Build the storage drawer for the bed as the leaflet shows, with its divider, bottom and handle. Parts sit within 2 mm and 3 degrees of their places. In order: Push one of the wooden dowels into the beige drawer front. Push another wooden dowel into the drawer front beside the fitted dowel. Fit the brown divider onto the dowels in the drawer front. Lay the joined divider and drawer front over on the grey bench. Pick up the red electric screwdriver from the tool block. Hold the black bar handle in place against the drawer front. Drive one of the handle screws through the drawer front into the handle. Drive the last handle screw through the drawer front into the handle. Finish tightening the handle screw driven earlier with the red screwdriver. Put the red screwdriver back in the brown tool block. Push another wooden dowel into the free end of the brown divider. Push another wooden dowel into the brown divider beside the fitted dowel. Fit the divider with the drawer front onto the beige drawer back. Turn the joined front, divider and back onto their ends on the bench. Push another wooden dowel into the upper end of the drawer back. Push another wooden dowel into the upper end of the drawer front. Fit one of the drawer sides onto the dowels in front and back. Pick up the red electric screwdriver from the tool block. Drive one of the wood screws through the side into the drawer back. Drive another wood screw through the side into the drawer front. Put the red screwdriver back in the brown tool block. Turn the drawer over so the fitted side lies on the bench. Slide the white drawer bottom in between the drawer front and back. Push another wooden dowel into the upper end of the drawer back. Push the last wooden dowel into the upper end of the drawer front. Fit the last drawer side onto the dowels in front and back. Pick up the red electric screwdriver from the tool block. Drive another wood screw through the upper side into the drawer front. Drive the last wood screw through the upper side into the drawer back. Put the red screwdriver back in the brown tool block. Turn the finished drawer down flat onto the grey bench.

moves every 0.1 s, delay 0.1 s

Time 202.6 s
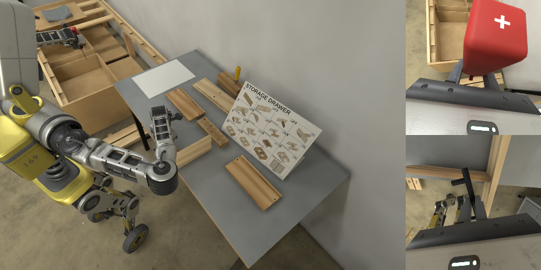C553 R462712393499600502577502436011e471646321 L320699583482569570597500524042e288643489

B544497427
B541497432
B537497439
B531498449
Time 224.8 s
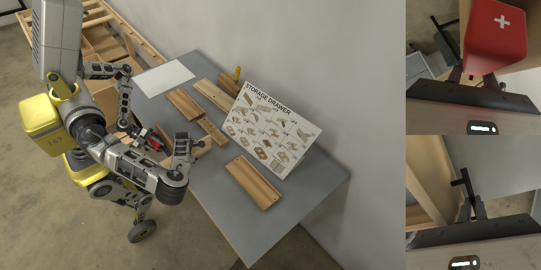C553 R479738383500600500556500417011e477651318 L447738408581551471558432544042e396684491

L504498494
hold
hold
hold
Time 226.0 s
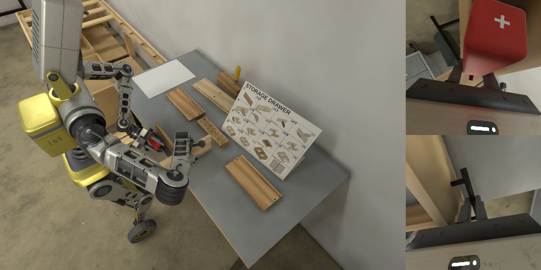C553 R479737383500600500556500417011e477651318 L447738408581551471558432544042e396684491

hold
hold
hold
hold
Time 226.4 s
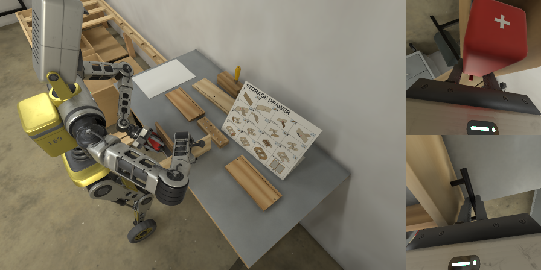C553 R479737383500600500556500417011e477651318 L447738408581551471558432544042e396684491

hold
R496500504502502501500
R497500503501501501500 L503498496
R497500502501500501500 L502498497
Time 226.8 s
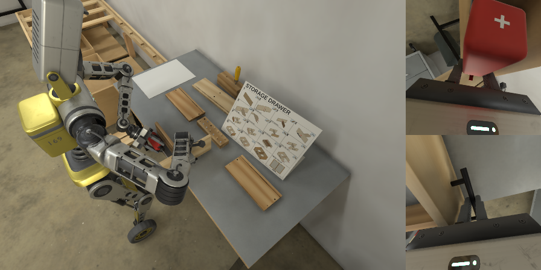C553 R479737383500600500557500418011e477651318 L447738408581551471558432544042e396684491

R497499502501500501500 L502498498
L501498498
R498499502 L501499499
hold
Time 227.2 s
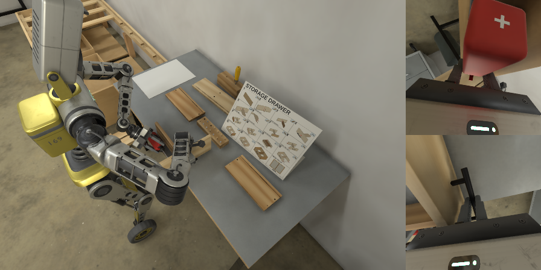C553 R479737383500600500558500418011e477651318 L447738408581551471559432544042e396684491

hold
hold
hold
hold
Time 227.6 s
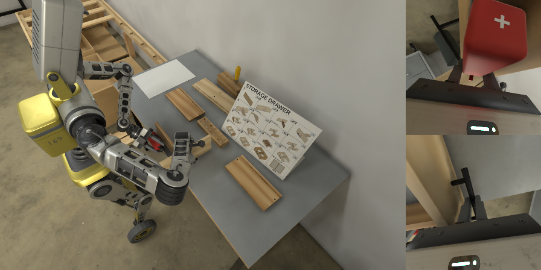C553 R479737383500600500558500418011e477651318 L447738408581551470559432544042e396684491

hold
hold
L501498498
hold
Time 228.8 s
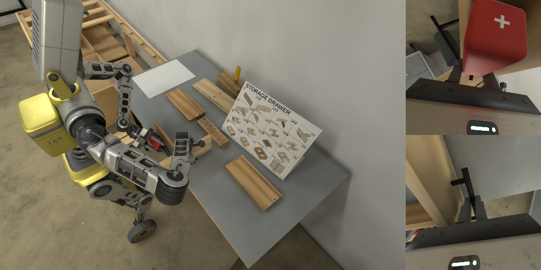C553 R479737383500600500558500418011e477651318 L447738408581551471558432544042e396684491

hold
hold
hold
hold
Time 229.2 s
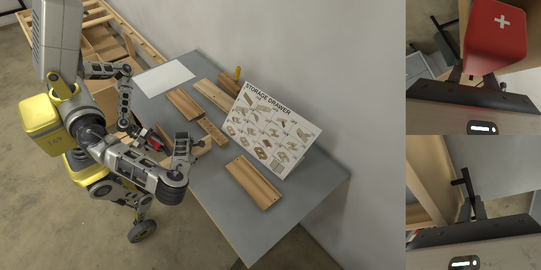C553 R479737383500600500558500418011e477651318 L447738408581551471558432544042e396684491

hold
hold
hold
hold
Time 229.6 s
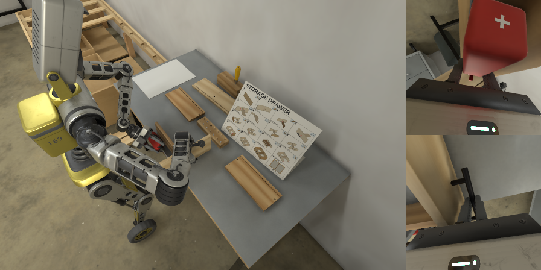C553 R479737383500600500558500418011e477651318 L447738408581551471559432544042e396684491

hold
hold
R497499503501502501500
R497499504501503501500 L502498497
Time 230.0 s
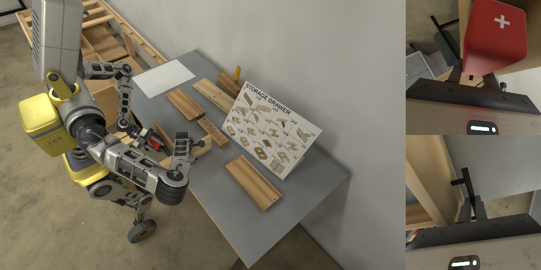C553 R479737383500600500557500418011e477651318 L447738408581551471559432544042e396684491

R496499505502503501500
R496499505503504501500 L503498495
hold
L504497494
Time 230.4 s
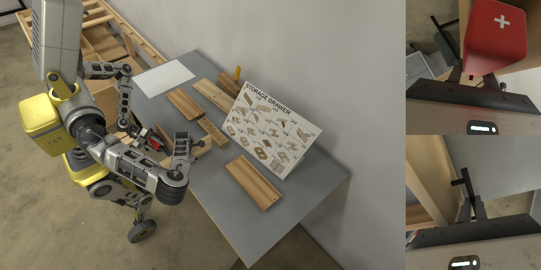C553 R479737383500600500556500417011e477651318 L447738408581551471558432544042e396684491

hold
hold
hold
R496499505502503502500
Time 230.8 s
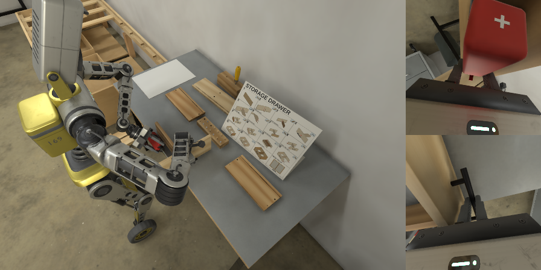C553 R479737383500600500556500417011e477651318 L447738408581551471559432544042e396684491

hold
hold
hold
hold
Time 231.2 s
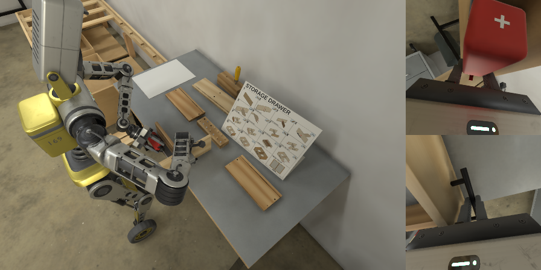C553 R479737383500600500556500417011e477651318 L447738408581551471559432544042e396684491

L504498495
hold
hold
hold
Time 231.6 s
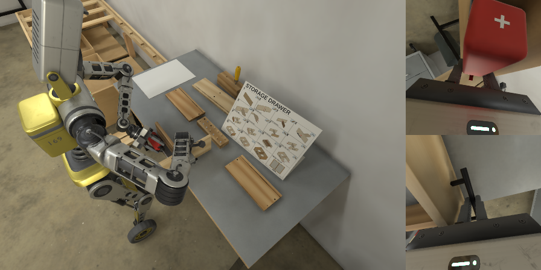C553 R479737383500600500556500417011e477651318 L447738408581551471559432544042e396684491

hold
hold
hold
hold
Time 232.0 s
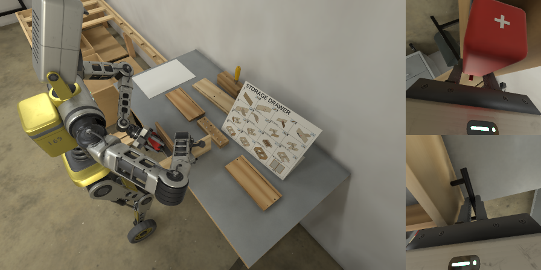C553 R479737383500600500556500417011e477651318 L447738408581551471559432544042e396684491

hold
hold
hold
hold
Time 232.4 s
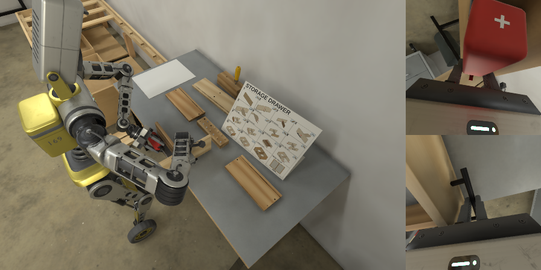C553 R479737383500600500556500417011e477651318 L447738408581551471559432544042e396684491

hold
hold
hold
hold
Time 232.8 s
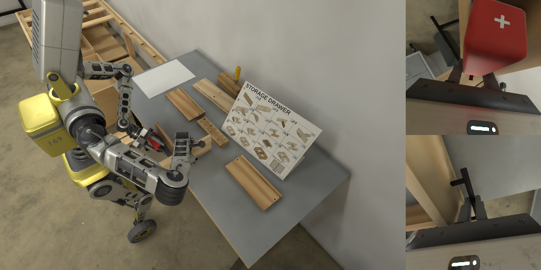C553 R479737383500600500556500417011e477651318 L447738408581551471559432544042e396684491

hold
hold
hold
hold
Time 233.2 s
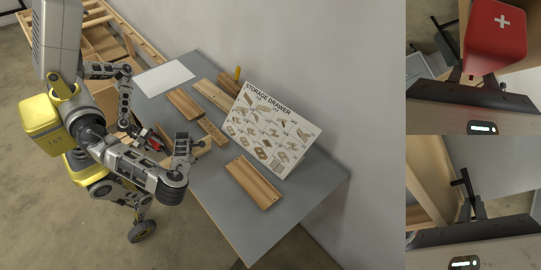C553 R479737383500600500556500417011e477651318 L447738408581551471559432544042e396684491

hold
hold
hold
hold
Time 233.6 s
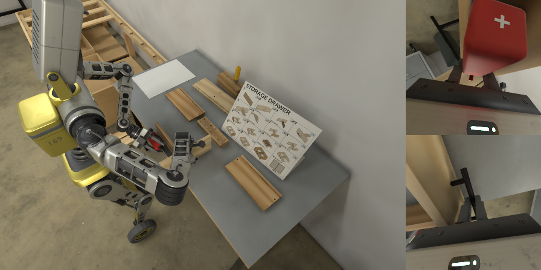C553 R479737383500600500556500417011e477651318 L447738408581551471559432544042e396684491

hold
R495500505
hold
hold
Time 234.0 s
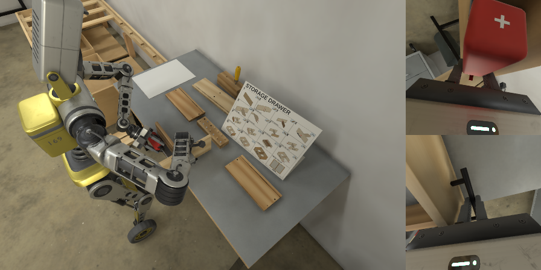C553 R479737383500600500556500417011e477651318 L447738408581551471559432544042e396684491

hold
hold
hold
hold
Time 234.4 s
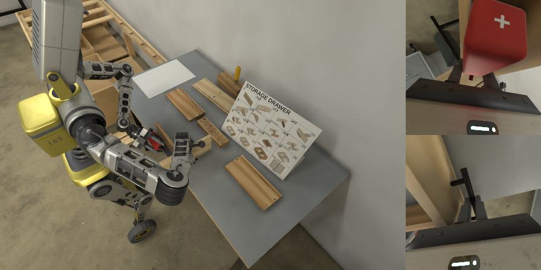C553 R479738383500600500556500417011e477651318 L447738408581551471559432544042e396684491

hold
hold
hold
hold
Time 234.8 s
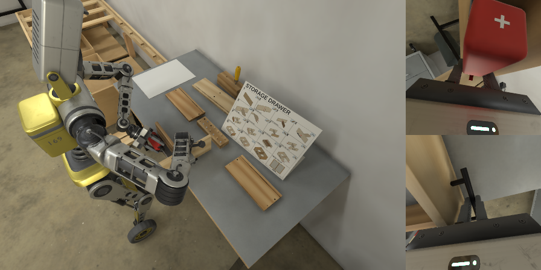C553 R479738383500600500556500417011e477651318 L447738408581551471559432544042e396684491

hold
hold
hold
hold
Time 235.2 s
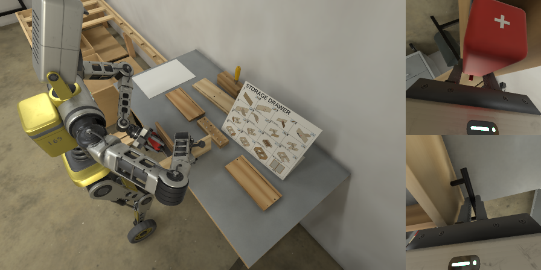C553 R479738383500600500556500417011e477651318 L447738408581551471559432544042e396684491

hold
hold
hold
hold
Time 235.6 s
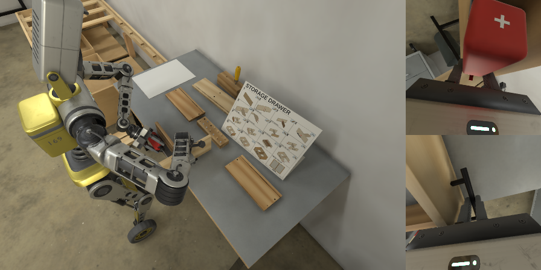C553 R479738383500600500556500417011e477651318 L447738408581551471559432544042e396684491

hold
hold
hold
R496500506
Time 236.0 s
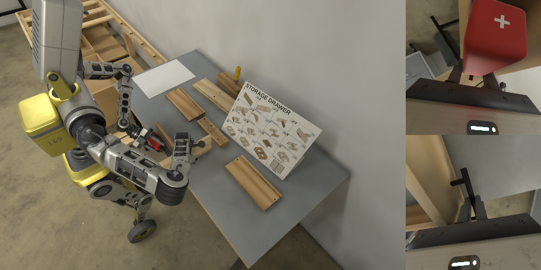C553 R479738383500600500556500417011e477651318 L447738408581551471559432544042e396684491

hold
hold
hold
hold
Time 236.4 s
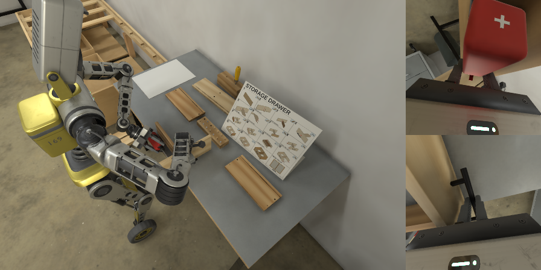C553 R479738383500600500556500417011e477651318 L447738408581551471559432544042e396684491

hold
hold
hold
hold
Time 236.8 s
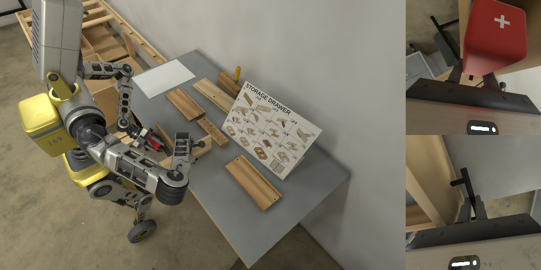C553 R479738383500600500556500417011e477651318 L447738408581551471558432544042e396684491

hold
hold
hold
hold
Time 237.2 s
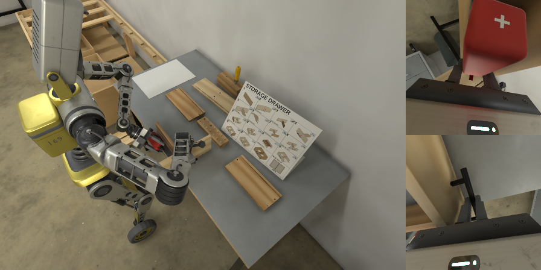C553 R479738383500600500556500417011e477651318 L447738408581551471558432544042e396684491

hold
hold
hold
hold
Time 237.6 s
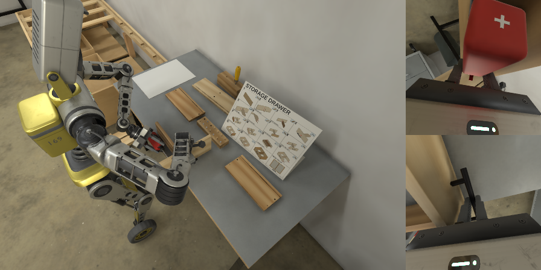C553 R479738383500600500556500417011e477651318 L447738408581551471558432544042e396684491

hold
hold
hold
hold
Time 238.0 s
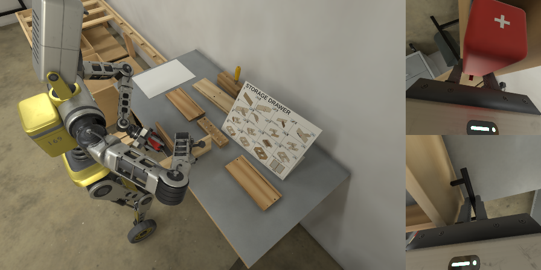C553 R479738383500600500556500417011e477651318 L447738408581551471558432544042e396684491

hold
hold
hold
hold
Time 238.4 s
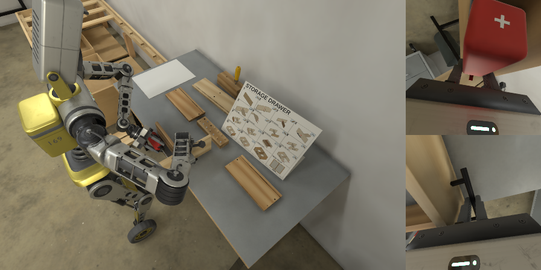C553 R479738383500600500556500417011e477651318 L447738408581551471558432544042e396684491

hold
hold
hold
hold
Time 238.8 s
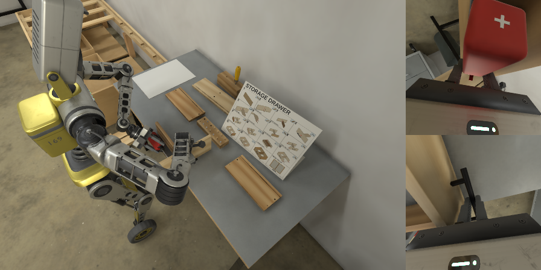C553 R479738383500600500556500417011e477651318 L447738408581551471558432544042e396684491

hold
hold
hold
hold
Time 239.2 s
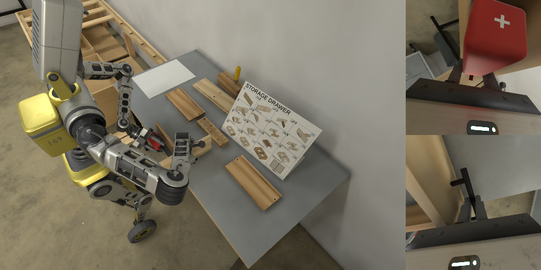C553 R479738383500600500556500417011e477651318 L447738408581551471558432544042e396684491

hold
hold
hold
R495498506503504502500
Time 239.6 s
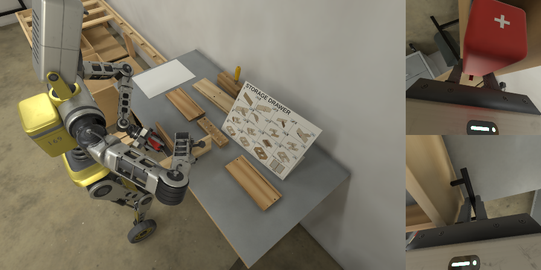C553 R479738383500600500556500417011e477651318 L447738408581551471558432544042e396684491

R494497506503505502500 L503497496
R494497507503505502500
hold
hold
